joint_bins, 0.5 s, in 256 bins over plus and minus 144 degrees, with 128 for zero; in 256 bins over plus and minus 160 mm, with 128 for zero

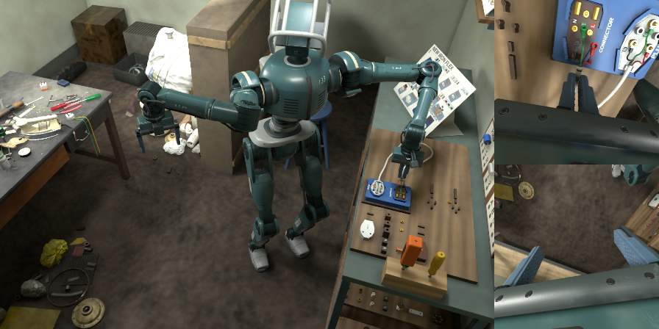R joints 113 13 70 106 64 97 55, 164 -571 345, 0 0 -100, 0 100 0, 110. L joints 98 69 -116 115 -97 72 7, 397 324 98, 3 3 -100, -64 -76 -4, 7. Torso joints 432. Base. Camera 1252 -659 1253, -68 25 -69, 35 94 0

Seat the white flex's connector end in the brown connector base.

128 128 128 128 128 128 128 255 127 126 128 126 128 127 128 0 128 128 128 128
